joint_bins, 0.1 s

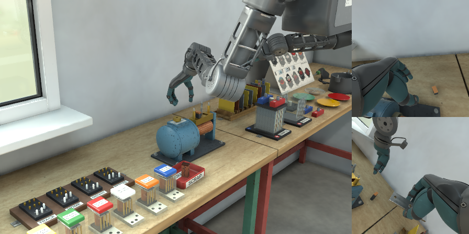R joints -7 51 -38 127 -11 -39 48, 420 -155 251, 36 9 -93, 84 40 36, 21, tips 15 24 125, 21 60 126, 4 60 127, -12 78 122. L joints 15 11 -39 92 -3 -80 74, 509 71 172, -8 -24 -97, -85 -49 19, 46, tips 14 -17 125, 21 -78 126, 4 -78 126, -12 -78 122. Torso joints 616. Base. Camera -537 1266 707, 63 -69 -36, -74 -68 2

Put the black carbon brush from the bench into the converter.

128 128 128 128 128 128 128 17 128 128 128 128 128 128 128 128 128 128 128 128 132 123 124 114 127 135 131 123 128 128 128 128 128 128 128 128 128 128 128 128 128 128 128 128
